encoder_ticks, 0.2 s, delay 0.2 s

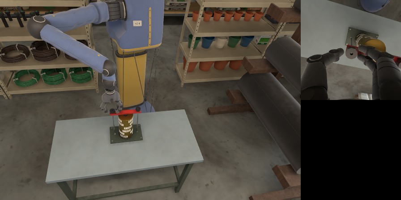R joints 108 58 -121 113 -72 3 55, 669 -409 304, -1 0 -100, 3 100 0, 41, tips 0 -32 176, 15 31 178, -15 31 178. Torso joints 929. Base. Camera 1536 -563 1345, -61 31 -73, 37 92 8
3278,2710,669,3336,1225,2077,2669,41,0,-32,176,15,31,178,-15,31,178,929,0,0,2048

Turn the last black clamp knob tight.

3294,2702,644,3333,1239,2083,2169,41,0,-32,176,15,30,178,-15,31,178,930,0,0,2048
